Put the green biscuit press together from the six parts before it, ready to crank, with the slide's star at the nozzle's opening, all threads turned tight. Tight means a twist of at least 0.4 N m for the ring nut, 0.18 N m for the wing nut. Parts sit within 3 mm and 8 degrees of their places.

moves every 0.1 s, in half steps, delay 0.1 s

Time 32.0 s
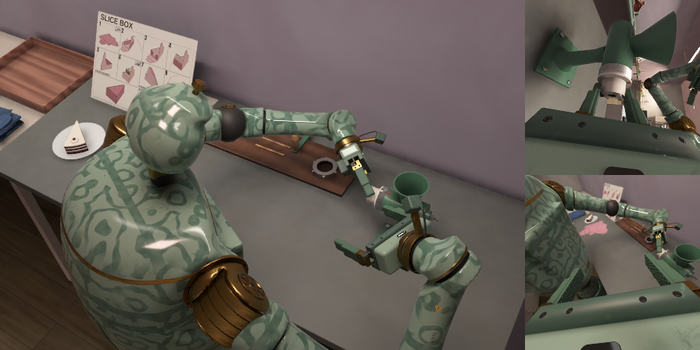C547 R521718421448543574582499558110e522754350 L538775488530531410474412461041e450747534

hold
hold
L500500500500500500513
L498500501
hold
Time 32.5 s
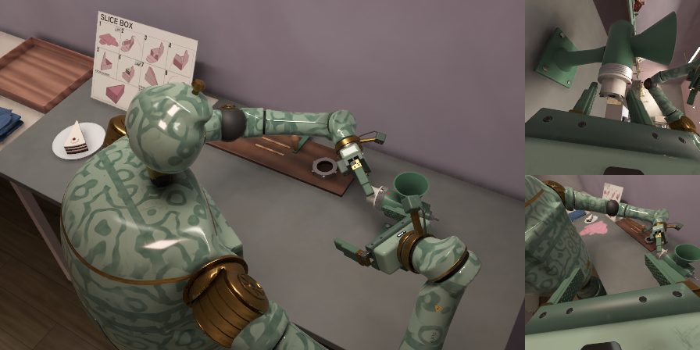C547 R522718421448543574582499558110e522754350 L538776488529531410474412461053e450747534

hold
hold
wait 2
L494494512
L490490527
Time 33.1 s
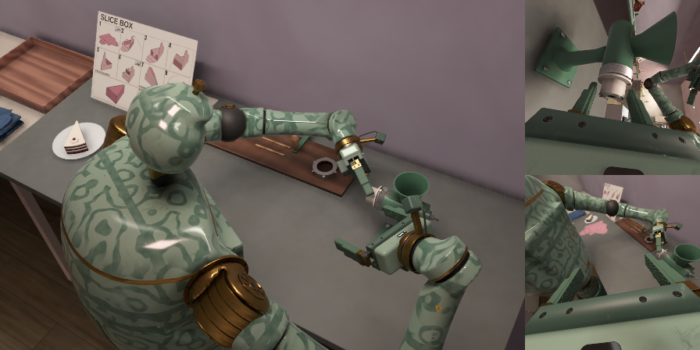C547 R522718421448543574582499558110e522754350 L538775488529531410474412461053e449747534

L487486537
L486488539503500500535
L485496538514504499500
L483506534526508499500
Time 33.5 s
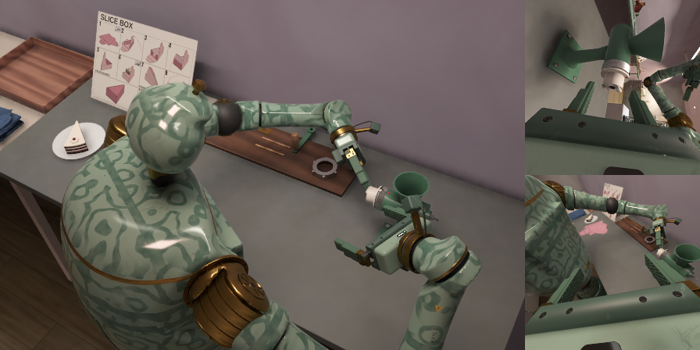C547 R522718421448543574582499558110e522754350 L535773497529535411473414457089e447744538

L481514536532510497500
L478520538535512497500
L477522544535512497500
L475524545533514498500
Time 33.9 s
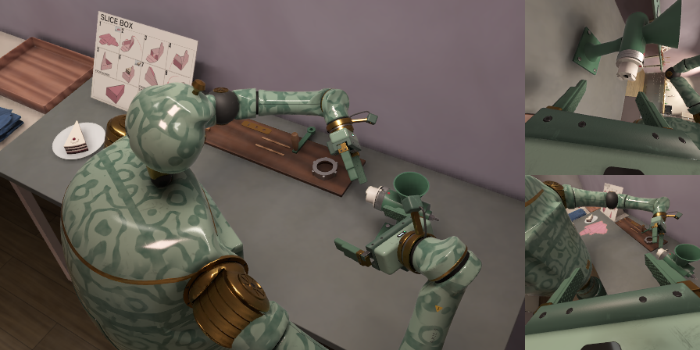C547 R522718421448543574582499558110e522754350 L531777505523556420467428439088e446738542

L473528549534514500500
L473528551534514500500
L474528553534514500500
L473528554534514500500
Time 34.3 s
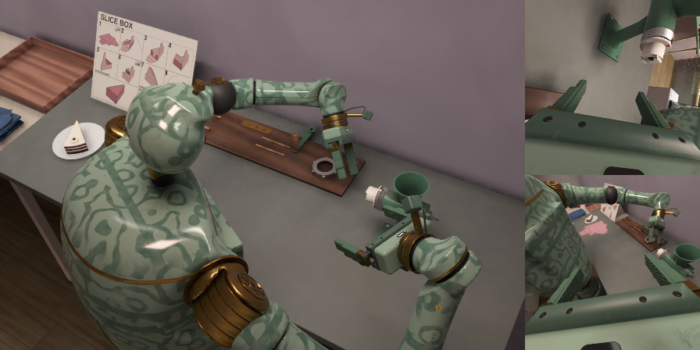C547 R522718421448543574582499558110e522754350 L525784517516575435460445427088e444732545

L473528554534514500500
L472526557534514500500
L474524556536514502500
L475522555534514503500
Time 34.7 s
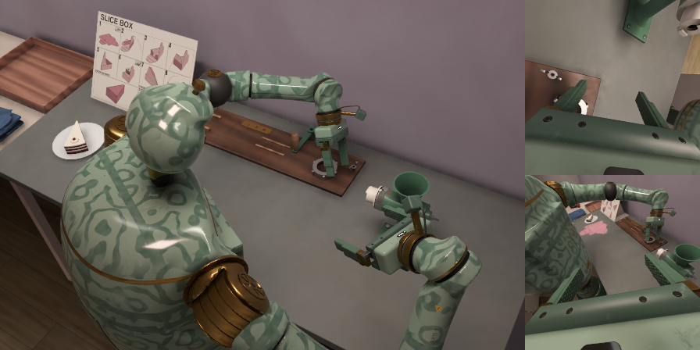C547 R522718421448543574582499558110e522754350 L520790529511589455452465419088e442728548

L477522551534516503500
L478522548534516503500
L482522543534516503500
L484522539532514504500
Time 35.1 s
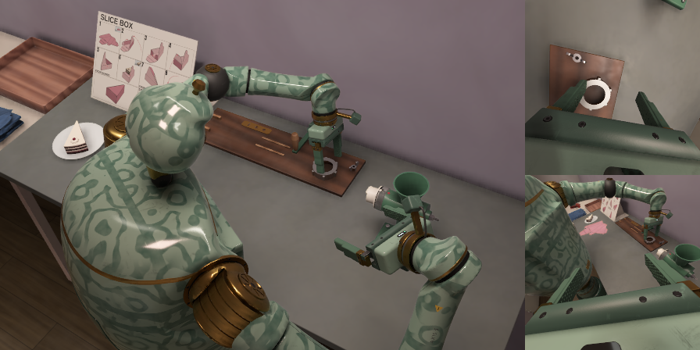C547 R522718421448543574582499558110e522754350 L515795540505597478443485419088e441725549

L486522532531514505500
L490522524528512505500
L493522515520508503500
L496518508511506502500
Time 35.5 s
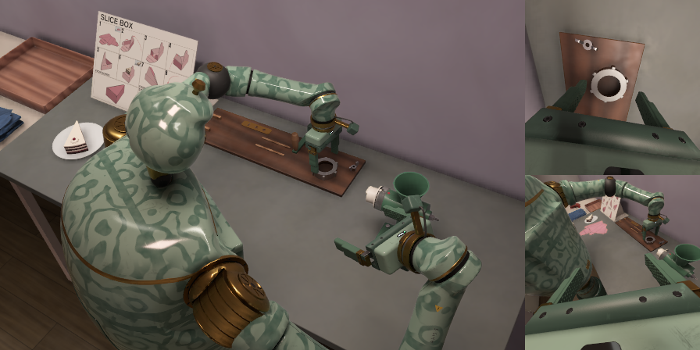C547 R522718421448543574582499558110e522754350 L513800545501600497437499423088e443724548

L498510504506502501500
hold
L499500498
hold
hold
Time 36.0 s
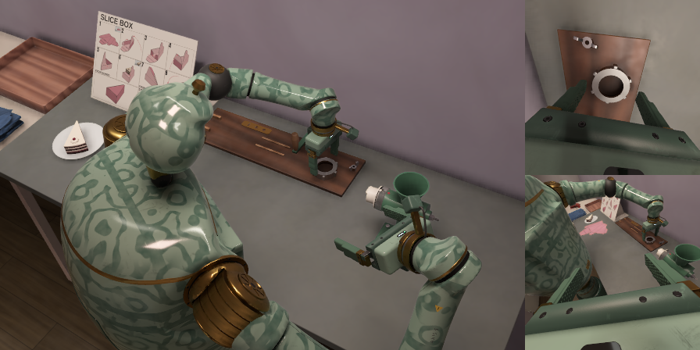C547 R522718421448543574582499558110e522754350 L513801546500600500436500423088e443725548

hold
L501512502
L502524503
L501530502
L500528500
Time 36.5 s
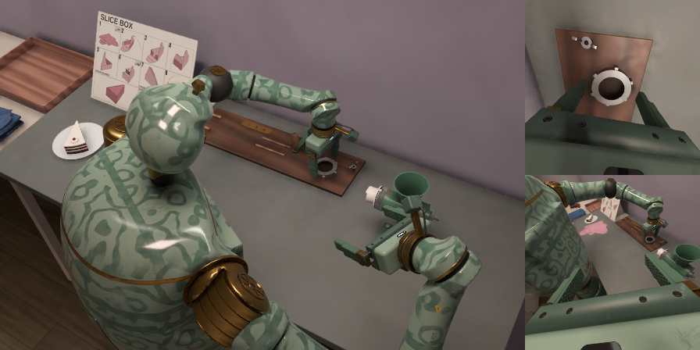C547 R522718421448543574582499558110e522754350 L513805546500600500436500423088e444727547

L498520501502502499500
L498512501
L499506498500500500500
L499502498
